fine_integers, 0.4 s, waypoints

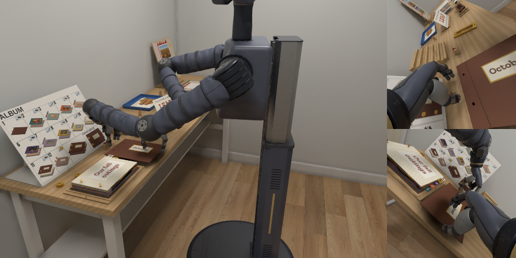R 399 32 848, 24 2 -97, 97 6 24, 56, tips 14 11 125, 23 82 125, 6 83 125, -10 40 66, -21 39 60. L 603 -25 840, 0 -2 -100, 6 100 -2, 48, tips 15 -15 125, 23 -78 126, 6 -79 125, -10 -40 66, -21 -39 60. Base. Camera 49 1151 1436, 14 -91 -40, -99 -15 -1
39891,3156,84778,20332,21570,2641,5604,1444,1143,12456,2333,8239,12497,612,8255,12521,-970,4007,6595,-2119,3882,5950,60265,-2474,84017,-961,-31367,240,4849,1481,-1499,12468,2343,-7839,12555,591,-7856,12541,-957,-3974,6603,-2144,-3904,5983,0,0,0

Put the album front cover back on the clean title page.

40081,3055,83156,20186,21728,2654,5568,1451,1153,12458,2330,8257,12498,608,8260,12517,-973,4011,6612,-2093,3896,5869,59988,-2523,82485,-1044,-31373,242,4947,1468,-1502,12471,2395,-7855,12541,588,-7861,12538,-957,-3974,6609,-2129,-3905,5992,-15,0,-5
